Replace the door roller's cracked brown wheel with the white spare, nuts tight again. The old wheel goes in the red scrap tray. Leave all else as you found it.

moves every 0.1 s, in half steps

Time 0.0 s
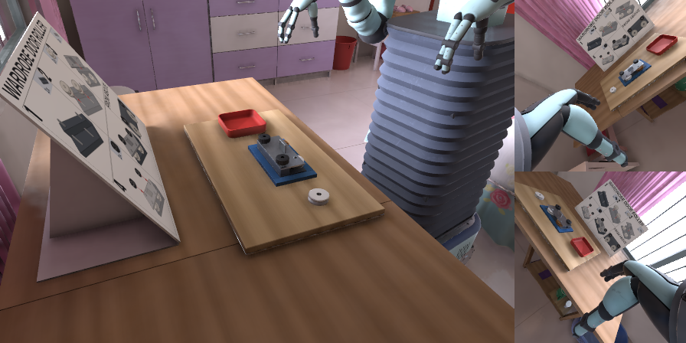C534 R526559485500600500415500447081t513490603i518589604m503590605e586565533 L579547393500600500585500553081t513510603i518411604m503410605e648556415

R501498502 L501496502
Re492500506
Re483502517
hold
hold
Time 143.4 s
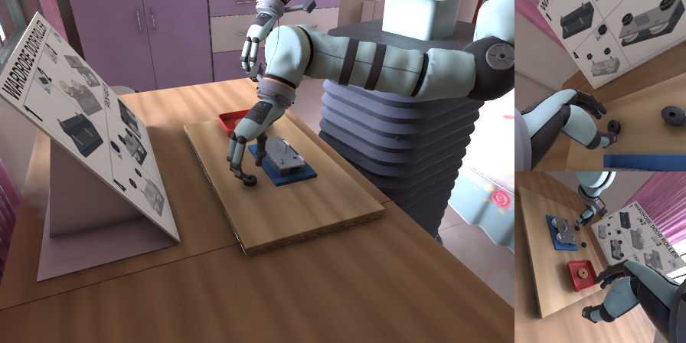C534 R499569455499600500438500422044t512511605i520568605m505568605e476511535 L495589379500600500563500577034t512484604i520438606m505437606e583547381

L501520502
L503518500
L503514500
L501510502
L501504502
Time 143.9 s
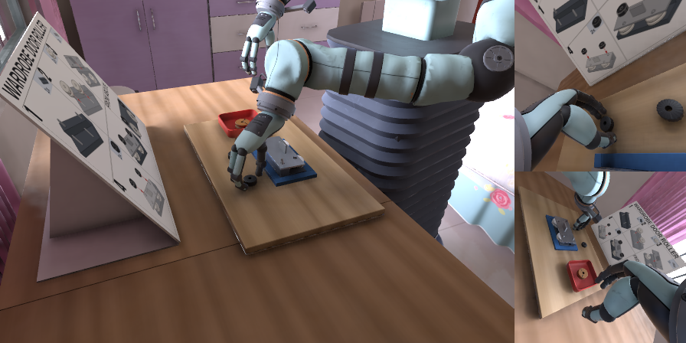C534 R500569454499600500438500422044t512511605i520568605m505568605e476511535 L495593379500600500563500577034t512484604i520438606m505437606e583547382

hold
hold
Lt500497500i500504500m500503500
Lt500495500i500506500m500506500
Lt500495500i500506500
Lt500496500i500506500m500506500
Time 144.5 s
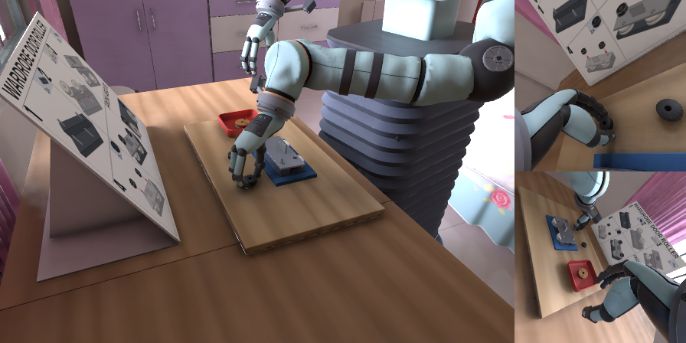C534 R499569454499600500438500422044t512511605i520568605m505568605e476511535 L495593379500600500563500577024t512479604i520444606m505443606e583548382

Lt500496500i500506500m500506500
Li500506500m500506500
Lt500501500i500506499m500506499
Lt500497499i500502499m500502499
Lt501489497i499504498m500503497
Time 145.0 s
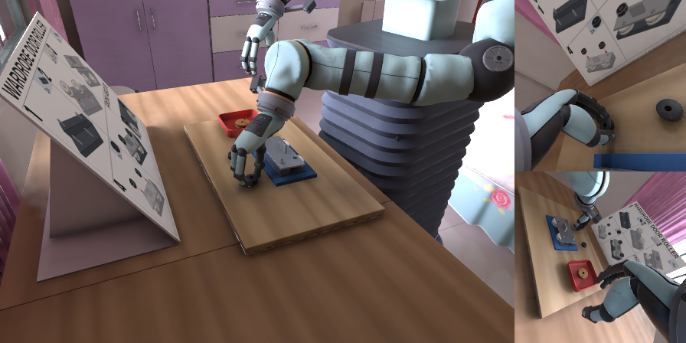C534 R499569454499600500438500422044t512511605i520568605m505568605e476511535 L495593379500600500563500577018t512479604i520449605m505448606e583547382

Lt502481495i499505498m500505497
L503494500i499506498m500507497
L503480500i499507498e496492493
L503464500m499508497
L503450500500498500500
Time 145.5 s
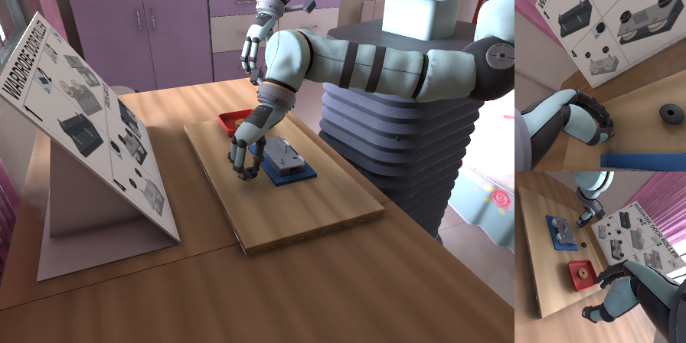C534 R499569454499600500438500422044t512511605i520568605m505568605e476511535 L495588379500600500563500577016t513476604i520449605m505447605e583546381

L507442502500496500500
L516448507500494500500
L526462513500494500500
L541476518500494500500e521514504
L553488524500492500500e532522507
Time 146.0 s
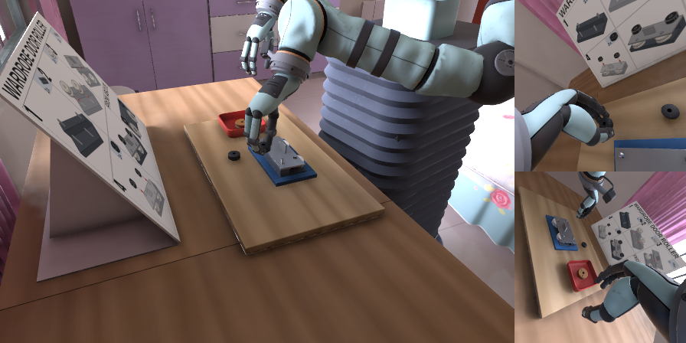C534 R499569455499600500438500421044t512511605i520568605m505568605e476511535 L502578382499600500559501581016t513476604i520449605m505447605e586548381

L552500522500492500500e533524512
L541506518502494499500
L524512511
L511516507
L504510502499498498500
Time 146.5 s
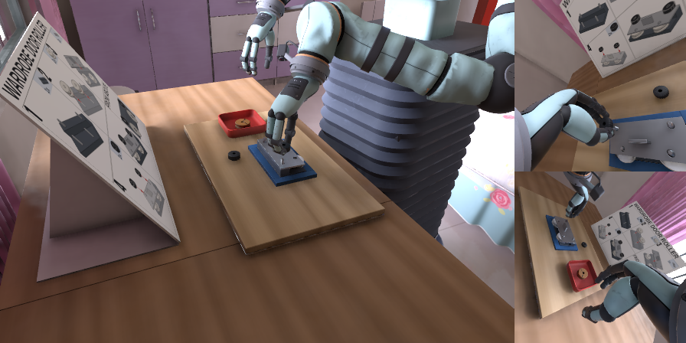C534 R500569454499600500438500422044t512511605i520568605m505568605e476511535 L509581385499600500556500583016t513476604i520449605m505447605e593553383

L503504500
L501500502500500500500
hold
L503496500
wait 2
L501502502
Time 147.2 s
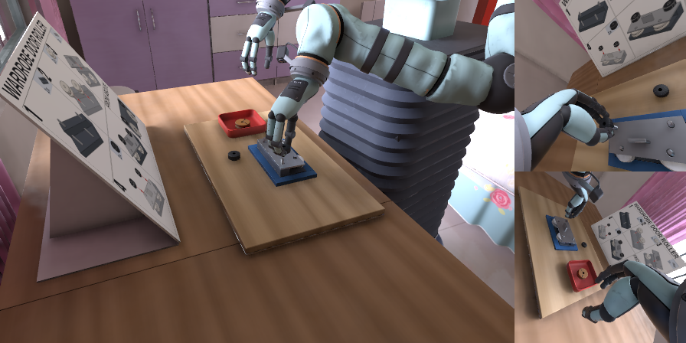C534 R500569454499600500438500421044t512511605i520568605m505568605e476511535 L509582385500600500556500583016t513476604i520449605m505447605e593553384

L500504503
L500506503
L500506503
L500504500
L503502497
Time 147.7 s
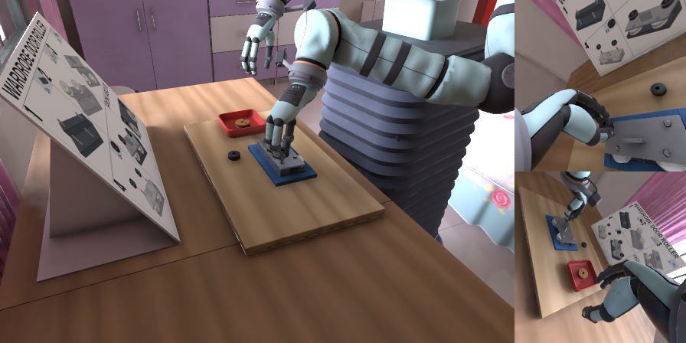C534 R500569454499600500438500422044t512511605i520568605m505568605e476511535 L508584386500600500555500583016t513476604i520449605m505447605e593553384

L503500497
L502500499
L502500499
L502500499
L502502499
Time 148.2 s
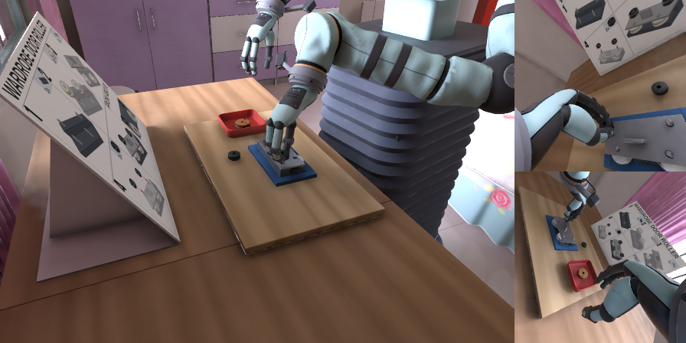C534 R500569454499600500438500422044t512511605i520568605m505568605e476511535 L509585385500600500556500583016t513476604i520449605m505447605e593553384

L503504500
Lt500485495i498508497
hold
hold
L502498499
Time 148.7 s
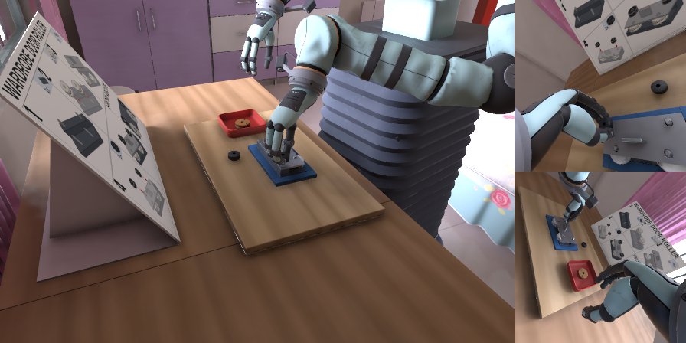C534 R499569455499600500438500422044t512511605i520568605m505568605e476511535 L509586385500600500556500583015t512476604i520449605m505448605e593553384

L502500499500502500500
L503502500500504500500
L503502500500508500500
L502498499500522500500
L502498499500542500500e519468451
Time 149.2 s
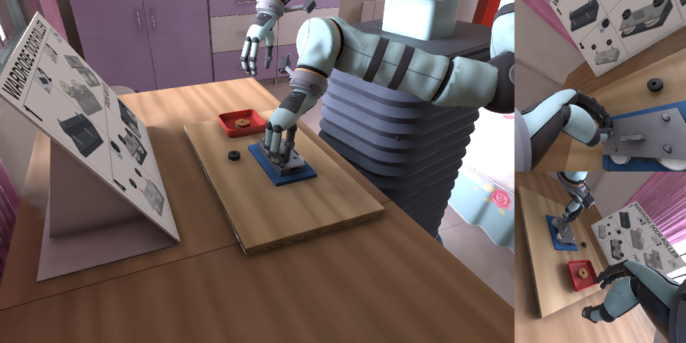C534 R499569455499600500438500421044t512511605i520568605m505568605e476511535 L508586385500600500563500578016t512477604i520450605m505448605e595552381

L503498500500574500500
L503498500500602500500
L503500500503614500500
L503500500503618500500
L504498499503616500500
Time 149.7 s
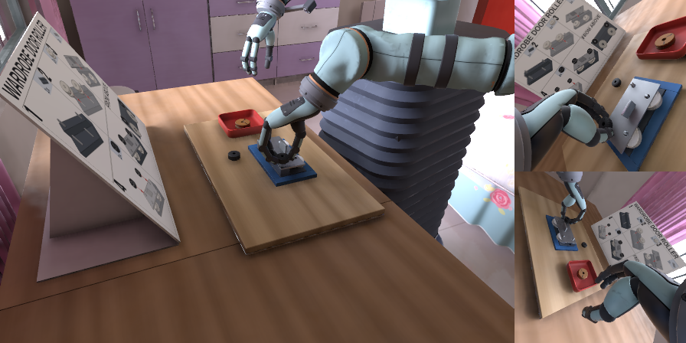C534 R500569454499600500438500422044t512511605i520568605m505568605e476511536 L509587386501600500600499498015t513477604i520450605m505448605e601534362

L503498497501612502500
L502498496501612502500
L500498497502614499500
L500498497503616500500
L502498499503612500500
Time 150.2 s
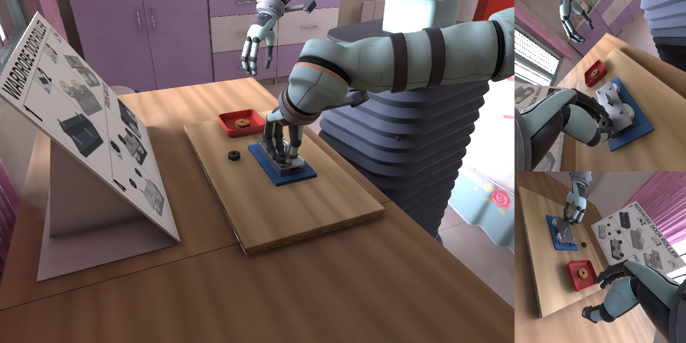C534 R500569455499600500438500422044t512511605i520568605m505568605e476511535 L509587385500600500545500411015t514476604i520448605m505448605e587526362

L500498500501574502500t498486496
L500496500500528500500
hold
hold
L500498500t498488497i499507498m500506498
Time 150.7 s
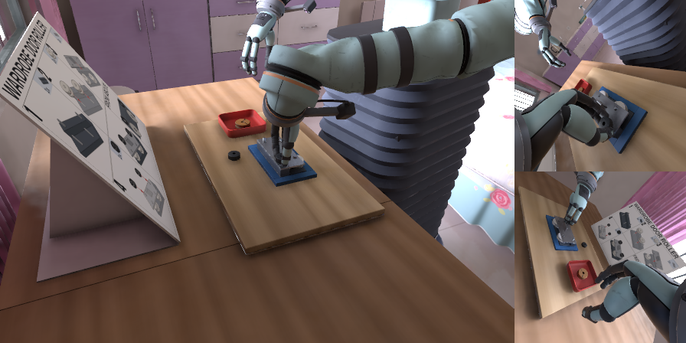C534 R500569454499600500438500421044t512511605i520568605m505568605e476511535 L509586385500600500514500401015t513476604i520448605m505447605e580525365

L499498498497494500500t499496499i500503499m500502499
L499496498498474501500t500501500i500499500m500499500
L500496500500450500500t500501500m500499500
L502496499500420500500t500502500i499498500m500499500
L502496499498396501500t500502500i499498500m500498500
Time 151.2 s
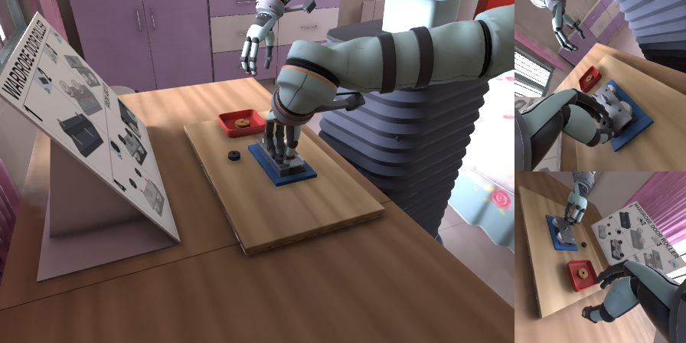C534 R499569454499600500438500421044t512511605i520568605m505568605e476511536 L509586385501600499550499413020t513478604i520446606m505445606e588526361

L503496500500390503500t500505500i499495500m500494500
L503496503503392503500t500503500i500494499m500494499e551512492
L502496506501392502500t500502500i500495499m500496499e541550516
L499496506501386502500i500498500
L498496501500382503500t500501500m501500500
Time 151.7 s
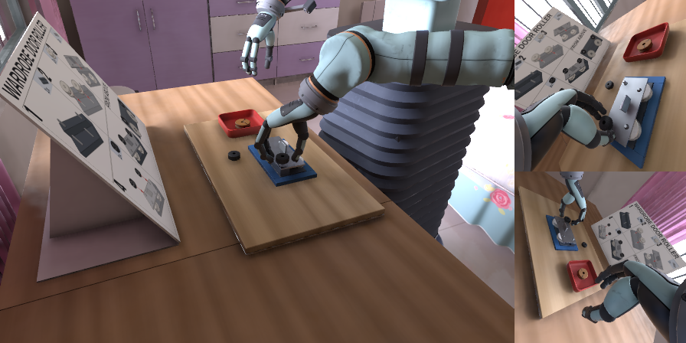C534 R500569454499600500438500422044t512511605i520568605m505568605e476511535 L509587385502600501600498500030t513481604i520439605m505439605e601533361

L498494501497384503500
L500496500497394503500
L501496502497412503500
R501498502 L501498502497436500500
L501498502497458500500
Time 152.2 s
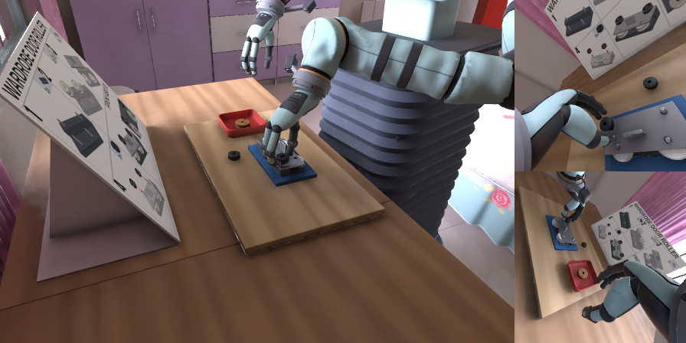C534 R499569455499600500438500421044t512511605i520568605m505568605e476511535 L509586385500600502564499577030t513482604i520439605m506439605e595549378

L501498502497478500500
hold
hold
L503496503t500499500i500502500m500501500
L504496505497502500500t500496500i500505500m500504500
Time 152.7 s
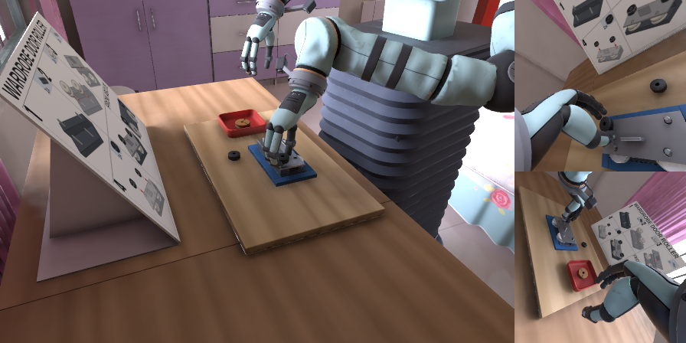C534 R499569455499600500438500421044t512511605i520568605m505568605e476511536 L509586385500600501556499583030t513482604i520440605m506439605e593551381

hold
Lt500496500i500505500m500504500
Lt500497500i500505500m500504500
Lt500497500i500503500m500504500
L501496502500504500500t500499500i500500499m500505500
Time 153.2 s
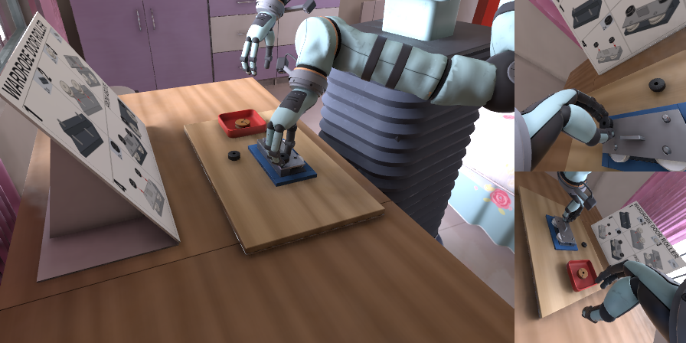C534 R499569455499600500438500422044t512511605i520568605m505568605e476511536 L509586385500600499557500582019t513477604i520446606m506445605e593551381

L501496502500508500500t500498500i500503499m500501500
L501498502501522502500t500492498i500506498m499502498
L501498502501544502500
L503498500500570500500t501491497i499505499m500504498
L503498500500592500500t501490497i499505499m500505499
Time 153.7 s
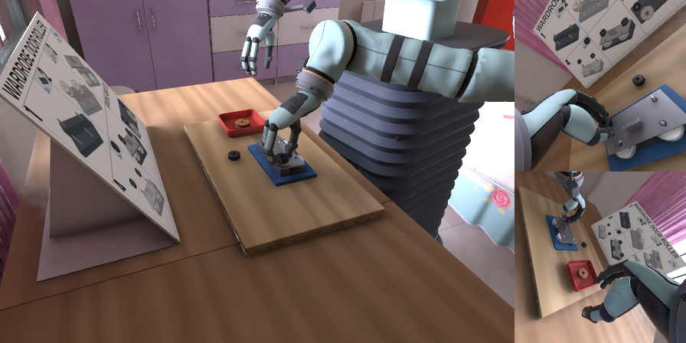C534 R500569455499600500438500421044t512511605i520568605m505568605e476511536 L509587386500600499586500551017t514475604i520447605m505445604e598545372

L503496500500604500500t500489497i499506499
L503498500503606500500t500488497i499507498m500506498
L503498500503606500500t500487496m500507497
L502496499502604499500
L500498497502602499500
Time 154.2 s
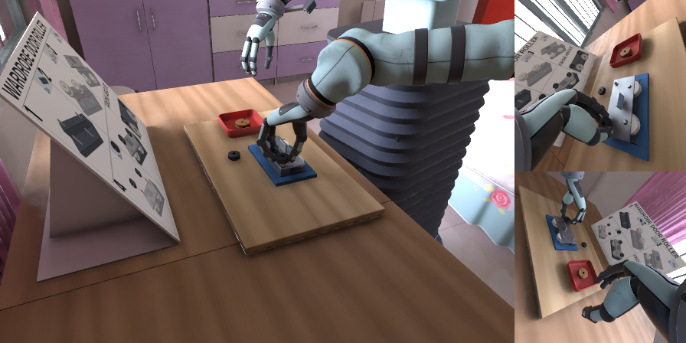C534 R500569455499600500438500422044t512511605i520568605m505568605e476511536 L509587386501600499590499456015t514475604i520448605m505446604e599526358

L499496496503604500500
L499496498503606500500
L498496501503598500500
L500496503501562502500
L500496503501522502500
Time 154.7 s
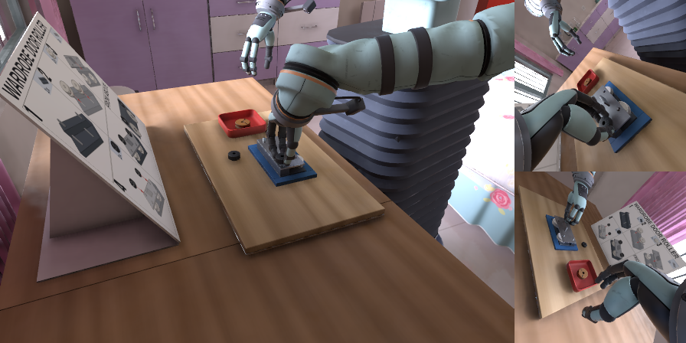C534 R499569454499600500438500421044t512511605i520568605m505568605e476511535 L509587385499600500534501406015t515475604i520448605m505446604e585525362

Lt498487496
hold
Lt498490497i499505498m500504498
L498496501499500498500t499497499i500502499m500502499
L498496501497494497500t500501500i500499500m500499500
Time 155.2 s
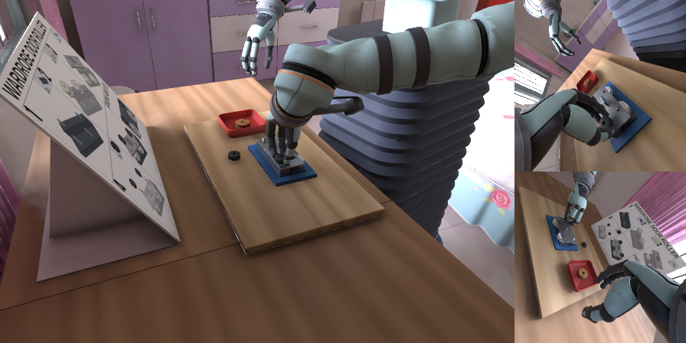C534 R500569454499600500438500422044t512511605i520568605m505568605e476511536 L509587385500600500534500406017t515476604i521447605m505446604e584525362

L500494503499474498500t500501500i500499500m500499500
L501494502500450500500t500501500i500498500m500498500
L503494500500426500500t500502500i500497500m500497500
L503496500500406500500t500503500i500496500m500496500
L504496502498398501500m500498500
